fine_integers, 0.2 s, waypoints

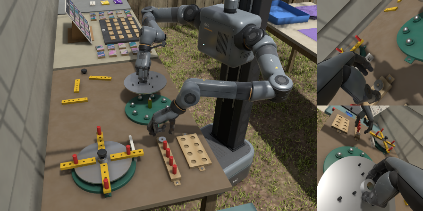R 480 -122 116, -1 0 -100, 78 63 -1, 29, tips 16 23 123, 25 68 125, 6 69 125, -14 42 57. L 629 224 75, -1 1 -100, -82 57 1, 52, tips 17 -13 124, 27 -81 125, 6 -81 125, -13 -40 67. Base. Camera 1182 963 871, -48 -66 -58, -81 59 0
48048,-12156,11585,-13435,-28285,132,2934,1604,2294,12326,2546,6831,12467,560,6924,12468,-1352,4240,5655,62926,22374,7523,14524,-27842,-150,5192,1700,-1270,12378,2665,-8096,12474,560,-8129,12475,-1310,-4022,6684,0,0,0

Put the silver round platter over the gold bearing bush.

51882,-2588,11585,-17228,-26369,-81,1513,2153,5697,11026,2452,5090,11943,560,5035,11672,-1347,4288,5663,62932,22486,7508,14527,-27785,-108,5234,1709,-1244,12379,2660,-8144,12474,560,-8181,12450,-1312,-4022,6696,-1,0,4
